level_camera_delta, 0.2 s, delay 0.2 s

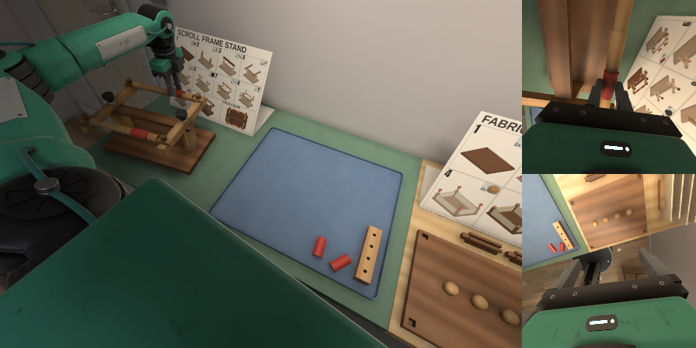R 500 262 62, 0 100 0, 80 0 -60, 110. L -292 471 716, -3 100 1, 33 1 94, 25. Base. Head 37 53. Camera 650, 0 80 60, 100 0 0

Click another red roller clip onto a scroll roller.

R500500499500500500500 L505502499500500500476 B500500500 E499500
